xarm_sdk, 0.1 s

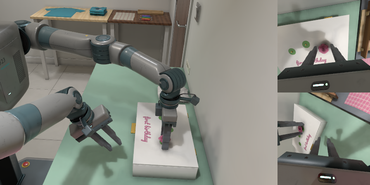R 546 -202 110, 47 25 -85, -81 -27 -53, 29. L 732 -139 85, 0 0 -100, 1 -100 0, 60. Base. Camera 639 -818 723, -2 84 -54, 100 4 4
right.set_servo_cartesian([546.2, -202.0, 110.0, -148.2, 4.5, -68.7])
right.set_gripper_position(191)
left.set_servo_cartesian([732.0, -138.9, 85.4, -179.9, -0.2, 0.4])
left.set_gripper_position(398)
base.move(0.0, 0.0, 0.0)

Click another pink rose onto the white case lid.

right.set_servo_cartesian([546.2, -202.1, 110.0, -148.2, 4.4, -68.7])
left.set_servo_cartesian([731.9, -138.4, 98.2, -179.9, -0.3, 0.4])
base.move(-0.1, -0.1, 0.0)
